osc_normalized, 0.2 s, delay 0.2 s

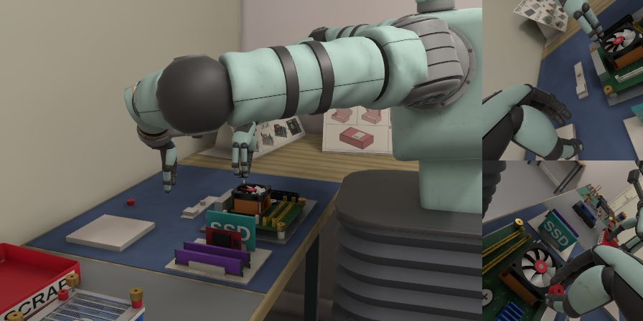R 402 -95 104, 0 0 -100, 10 99 0, 11, tips 13 26 104, 20 49 105, 6 52 106. L 497 100 130, 0 0 -100, -35 94 0, 28, tips 13 -19 105, 20 -60 106, 6 -59 105. Base. Camera 82 979 449, 28 -92 -27, -96 -29 0

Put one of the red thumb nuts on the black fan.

[-0.003, 0.001, -0.005, 0.012, -0.018, 0.000, 1.00, 0.000, 0.000, 0.000, 0.000, 0.000, 0.000, 0.000, 0.000, 0.000, 0.000, 0.000, 0.000, 0.000, 0.000, 0.000, 0.31, 0.000, 0.000, 0.000, 0.000, 0.000, 0.000, 0.000, 0.000, 0.000, 0.000, 0.000, 0.000]
